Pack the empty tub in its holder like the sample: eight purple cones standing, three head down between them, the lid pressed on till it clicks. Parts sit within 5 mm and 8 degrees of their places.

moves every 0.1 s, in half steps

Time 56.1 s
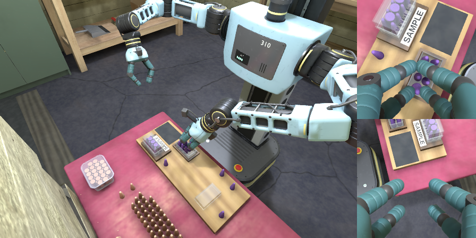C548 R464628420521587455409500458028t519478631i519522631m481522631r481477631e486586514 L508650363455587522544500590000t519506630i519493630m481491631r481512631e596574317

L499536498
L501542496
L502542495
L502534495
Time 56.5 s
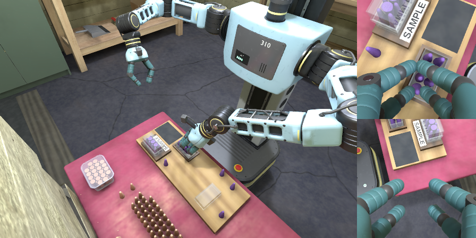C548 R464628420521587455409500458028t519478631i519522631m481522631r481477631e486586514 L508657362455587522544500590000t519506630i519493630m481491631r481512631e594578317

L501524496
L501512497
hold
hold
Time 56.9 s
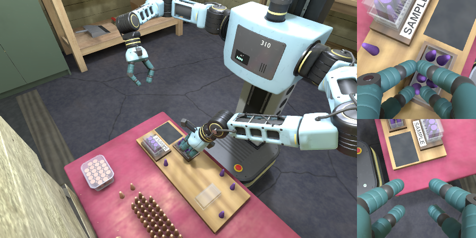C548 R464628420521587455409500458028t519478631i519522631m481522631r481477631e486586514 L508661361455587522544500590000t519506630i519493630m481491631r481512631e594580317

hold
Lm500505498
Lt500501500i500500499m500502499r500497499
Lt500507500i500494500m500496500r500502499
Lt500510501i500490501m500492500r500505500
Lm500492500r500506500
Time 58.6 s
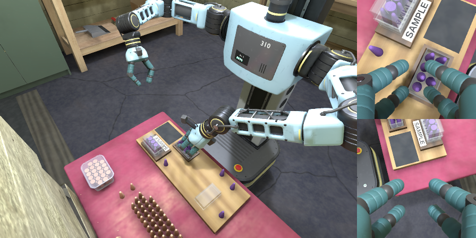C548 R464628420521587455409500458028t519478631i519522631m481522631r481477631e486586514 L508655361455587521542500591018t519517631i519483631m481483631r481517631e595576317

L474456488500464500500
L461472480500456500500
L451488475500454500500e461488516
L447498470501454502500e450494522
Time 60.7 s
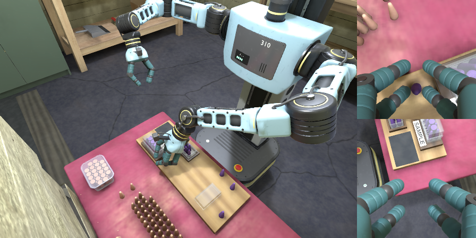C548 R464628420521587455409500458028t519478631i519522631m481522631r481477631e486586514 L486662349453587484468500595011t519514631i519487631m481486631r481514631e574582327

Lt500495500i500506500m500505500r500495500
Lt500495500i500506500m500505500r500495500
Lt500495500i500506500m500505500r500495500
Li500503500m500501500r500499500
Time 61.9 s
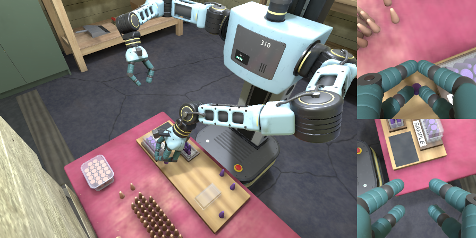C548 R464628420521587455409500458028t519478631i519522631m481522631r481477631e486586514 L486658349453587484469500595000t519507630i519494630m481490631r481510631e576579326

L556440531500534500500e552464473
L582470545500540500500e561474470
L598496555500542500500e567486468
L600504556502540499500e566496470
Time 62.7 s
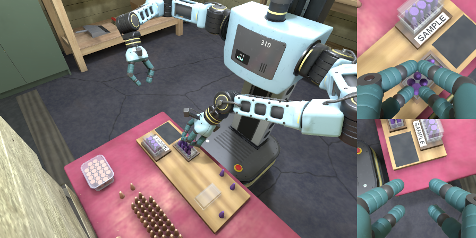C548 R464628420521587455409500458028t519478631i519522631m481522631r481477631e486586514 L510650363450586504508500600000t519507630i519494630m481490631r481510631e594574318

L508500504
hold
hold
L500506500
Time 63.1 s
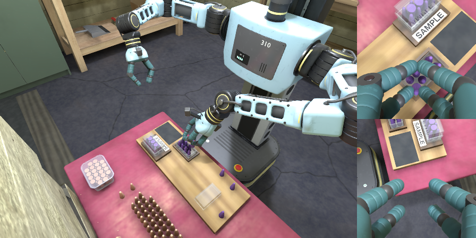C548 R464628420521587455409500458028t519478631i519522631m481522631r481477631e486586514 L511650364450587504509501600000t519507630i519494630m481490631r481510631e594573318

L500514500
L500526500
L502536499
L504542499
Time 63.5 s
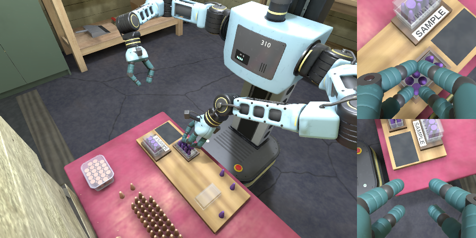C548 R464628420521587455409500458028t519478631i519522631m481522631r481477631e486586514 L510654364450587504509500600000t519507630i519494630m481490631r481510631e593576318

L506542498
L508534497
L506524500
L506512500
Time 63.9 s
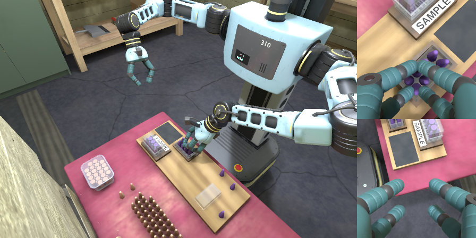C548 R464628420521587455409500458028t519478631i519522631m481522631r481477631e486586514 L511660363450587504509500600000t519507630i519494630m481490631r481510631e592580318

hold
L502500499
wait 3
Lt500500499i500501500m500503499r500497499
Lt500505500i500495500m500498499r500502499
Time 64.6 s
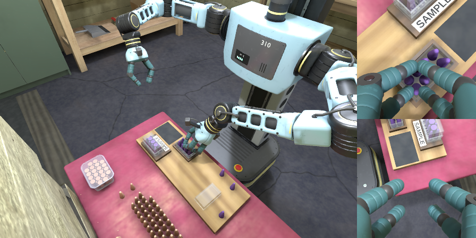C548 R464628420521587455409500458028t519478631i519522631m481522631r481477631e486586514 L511661363450587504509500600000t519508630i519494630m481490631r481510631e592581317

Lt500509501i500490501m500494500r500506500
Lt500508501i500489501m500493500r500507500
hold
Li500496500m500497500r500503500
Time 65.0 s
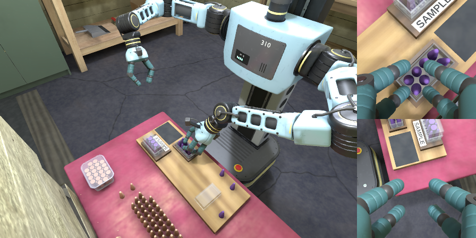C548 R464628420521587455409500458028t519478631i519522631m481522631r481477631e486586514 L511661363450587504509501600016t519516631i519484631m481484631r481516631e592581317

Lt500501500m500499500
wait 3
L503492501
L503482501e501484502
L502464499
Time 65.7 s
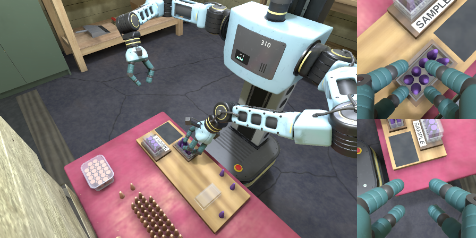C548 R464628420521587455409500458028t519478631i519522631m481522631r481477631e486586514 L511660363450587504509500600018t519517631i519483631m481483631r481517631e593580317

L504450499
L518446485500496500500
L541452466502492499500
L564470441500488500500e593486480
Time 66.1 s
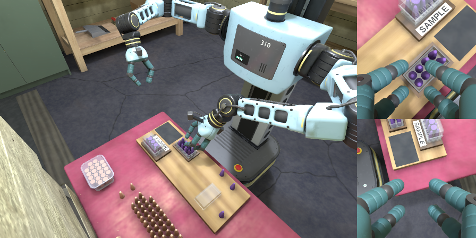C548 R464628420521587455409500458028t519478631i519522631m481522631r481477631e486586514 L514651361450587503507500600018t519517631i519483631m481483631r481517631e598575316

L582488426500484500500e614498481
L592500419500484500500e628518489
L597506419502484499500e641536497
L584516430499486498500e620542504
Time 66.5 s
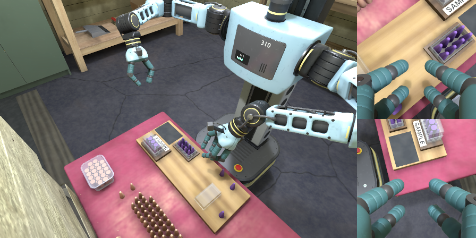C548 R464628420521587455409500458028t519478631i519522631m481522631r481477631e486586514 L529650347449586499498500600018t519517631i519483631m481483631r481517631e621577314

L565528445499488498500e588542509
L539544467e544538506
L519554483e515532501
L507550495
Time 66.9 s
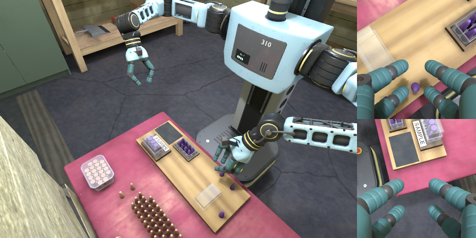C548 R464627420521587455409500458028t519478631i519522631m481522631r481477631e486585514 L537656340450587497493500600018t519517631i519483631m481483631r481517631e632584315

L504540499500498500500
L503522501
hold
hold
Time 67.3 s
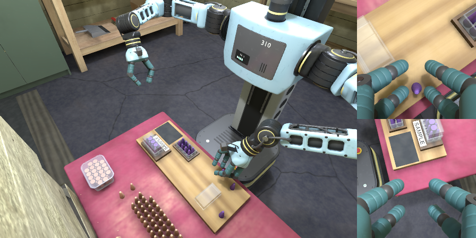C548 R464628420521587455409500458028t519478631i519522631m481522631r481477631e486586513 L538662339450587496492500600018t519517631i519483631m481483631r481517631e631586315

L500500500
hold
Lt500497500i500504500m500503500r500497500
R502498499 Lt500495500i500505500m500505500r500495500
R503498497497502499500 L501498502i500505500
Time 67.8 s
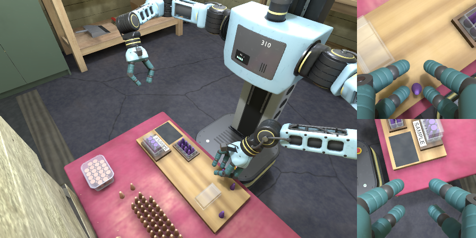C548 R464628420521587455409500458028t519478631i519522631m481522631r481477631e486586513 L538662339450587496492500600016t519516631i519484631m481484631r481516631e631586315

R506498492495504493500 Lt500495500i500505500m500505500r500495500
R506498487494506489500 Lt500495500i500505500m500505500r500495500
R508498480493506486500 Lt500495500i500505500m500505500r500495500
R512498474490508482500 L500498500t500495500i500505500m500505500r500495500
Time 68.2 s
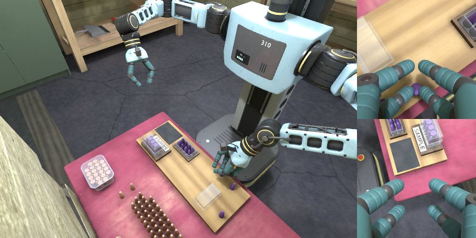C548 R465627418524584452408503461028t519478631i519522631m481522631r481477631e485586513 L538662340450587496492500600003t519509631i519490631m481489631r481511631e631586315

R515498469488510479500 L502484499t500495500i500505500m500500499r500501500
R517498464486512473500 L502468499t500498499i500504498m500506498r500495498
R518498460485514469500 L502452499508498504500t500498498i500505497m500508497r500492497
R520498455482516466500 L501446497518496509500t500499498i500503497m500506497r500494497
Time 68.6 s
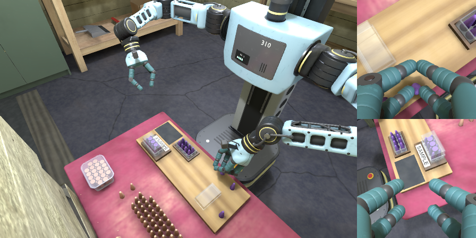C548 R468627411533575443407516467028t519478631i519522631m481522631r481477631e484587511 L538657339450586497491499600000t519507631i519493631m481491631r481510631e633585315

R521498452479518465500 L497448497529494515500t500499499i500503498m500505498
R523498452479518465500 L492454496534492520500
R523500452481518464500e492506488 L486460496537492521500
R523500452481516464500 L480466498540492522500
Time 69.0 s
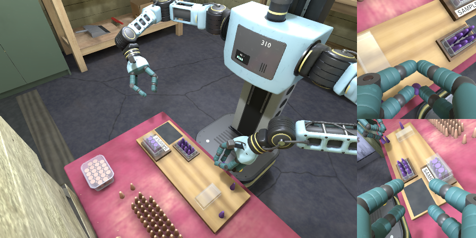C548 R472627402541559431409533474028t519478631i519522631m481522631r481477631e482589508 L536648339441580511488478597000t519507630i519493630m481490631r481510631e641586318

R521500452481518464500 L474472499541492521500
R522502454479518465500 L470476500541490521500
R524502453479518465500 L468478501541490521500
R524502453481516464500 L469480502540490522500
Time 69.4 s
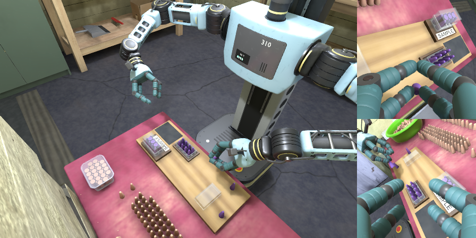C548 R476627393545541420416549478028t519478631i519522631m481522631r481477631e481591506 L531644339431567526487453587000t519507630i519493630m481490631r481510631e642586318

R525504451481516464500 L467480503540490522500
R523504452481518464500e495542480 L467482503540490522500
R526504453481518464500e503564484 L467484503540490522500
R526504453480518462500e512584485 L468484505541490521500
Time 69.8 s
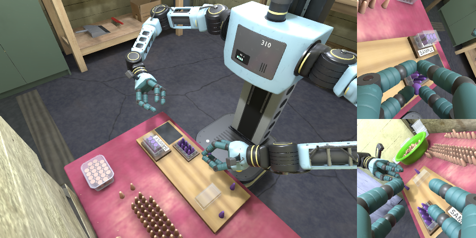C548 R480627383543522412426565480028t519478631i519522631m481522631r481477631e480598502 L524640340421550536490432572000t519507630i519493630m481490631r481510631e641589318

R528504452478518463500e519596483 L468484505541490521500
R526506453478518463500e524596479 L468484507540490522500
R526506455479518465500e532598476 L467484508540492524500
R526506455481518464500e537596472 L467484508540492524500
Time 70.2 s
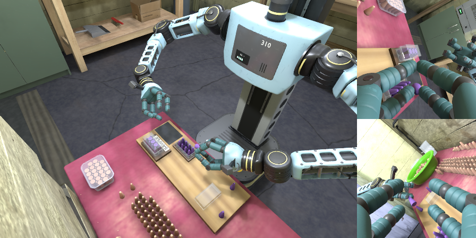C548 R484627374536501407440577478028t519478631i519522631m481522631r481477631e484615499 L518637341414529542497415553000t519507630i519493630m481490631r481510631e638597317

R527506457482516466500e543592470 L467484508542490523500
R528506458482516468500e546586467 L467486508541490521500
R528506460487512475500e543572466 L467486509541490521500
R528506460492508484500e536558464 L466488512541490521500
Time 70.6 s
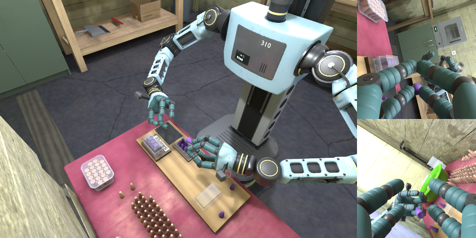C548 R489628366526485405454585474028t519478631i519522631m481522631r481477631e491630493 L512634342410507542506405530000t519507630i519493630m481490631r481510631e636614322

R529504462495504493500e528542465 L467490514541488521500e479610560
R530504466e522532467 L468492518540488522500e476608570
R525502474e514522474 L471494521529492517500e475584562
R517500481e510514481 L474494524e476554540
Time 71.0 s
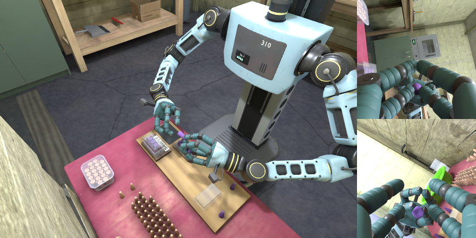C548 R493629360524482404457586473028t519478631i519522631m481522631r481477631e496637487 L506632345408486536517402507000t519507630i519493630m481490631r481510631e633632332

R509500490 L481494519506498504500e481526519
hold
hold
hold
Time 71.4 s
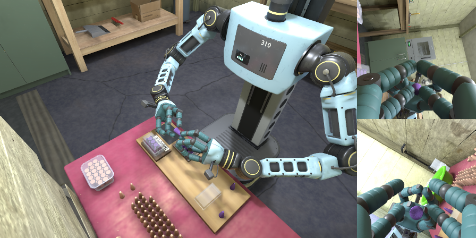C548 R494629358524483404456586474028t519478631i519522631m481522631r481477631e496638486 L503632347408484534519402505000t519507630i519493630m481490631r481510631e630635335

hold
hold
R501498502 L501500502
R499498503
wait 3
R503500503
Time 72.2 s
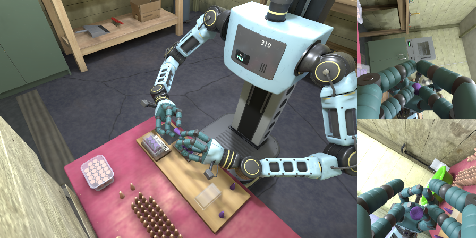C548 R494629359524483404456586474028t519478631i519522631m481522631r481477631e496637486 L503632347408484534519402505000t519507630i519493630m481490631r481510631e630635335

hold
R503502503e511508500
R503502503e512510498
hold
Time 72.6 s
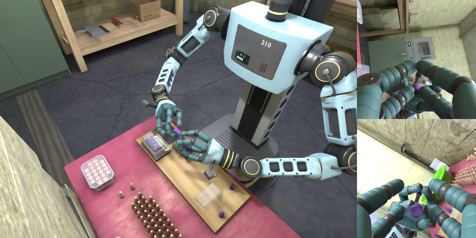C548 R494630359524483404456586474028t519478631i519522631m481522631r481477631e497638486 L503632347408484534519402505000t519507630i519493630m481490631r481510631e630635335

hold
hold
Rt500505500i500494500m500494500r500506500
hold
R502498499t500506500i500494500m500494500r500506500
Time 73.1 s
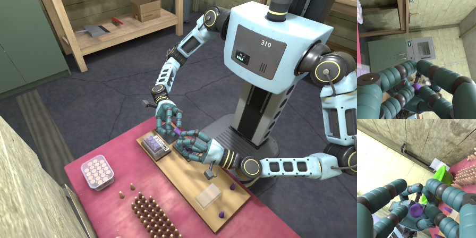C548 R495630359524483404456586474021t519481631i519519631m481519631r481481631e498639486 L503632347408484534519402505000t519507630i519493630m481490631r481510631e630635335

Rt500506500i500494500m500494500r500506500
Rt500505500i500494500m500494500r500506500
Rt500506500i500494500m500494500r500506500
Rt500506500i500494500m500499500r500500499
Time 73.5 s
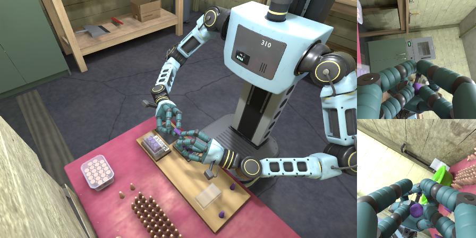C548 R495630359524483404456586474006t519489631i519511631m481515632r481485632e498639486 L503632347408484534519402505000t519507630i519493630m481490631r481510631e630635335

Rt500506500i500494500m500500499r500500499
Rt500506500i500494500
Rt500501499i500498499m500494498r500505499
Rt500503498i500494497m500489497r500510497
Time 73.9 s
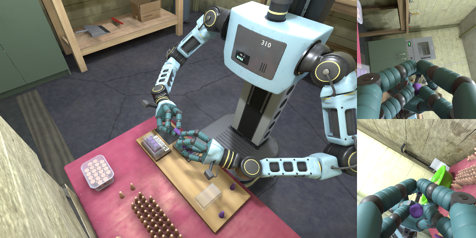C548 R495630359524483404456586474000t519493631i519507631m481514631r481485631e498639486 L503632347408484534519402505000t519507630i519493630m481490631r481510631e630635335

Rt500502498i500495497m500490497r500509497e508508499
Rt500505498i500492496m500488496r500511496
Rt500501499i500497498m500493497r500507497
Rm500493498r500507498e509508497
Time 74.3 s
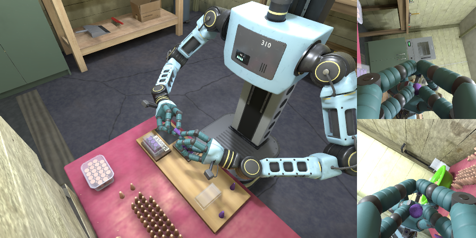C548 R495630359524483404456586474000t519493630i519506630m481513632r481485631e499640486 L503632347408484534519402505000t519507630i519493630m481490631r481510631e630635335

hold
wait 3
Lt500500499i500502499m500504498r500496498
Lt500504500i500497500m500499499r500500499
Lt500508501i500491501m500494500r500505500
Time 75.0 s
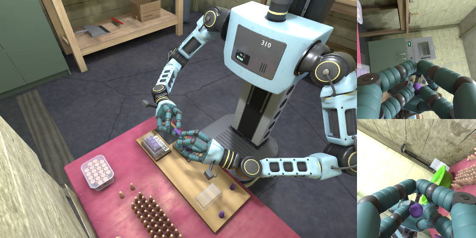C548 R495630359524483404456586474000t519493630i519506630m481514632r481485632e500640486 L503632347408484534519402505000t519508630i519493630m481490631r481511631e630635335

Lt500509501i500490501m500493500r500506500
Lr500506501
hold
Lr500502500
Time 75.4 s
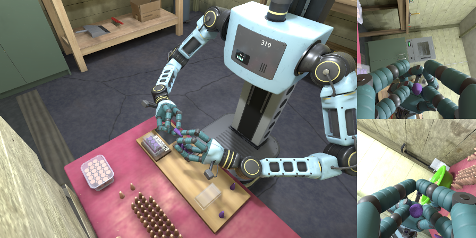C548 R495630359524483404456586474000t519493630i519506630m481514632r481485632e500640486 L503632347408484534519402505018t519517631i519483631m481483631r481517631e630635335

hold
Re508506497 Le498506505
hold
L506500494e503508509
L519500481e512506511
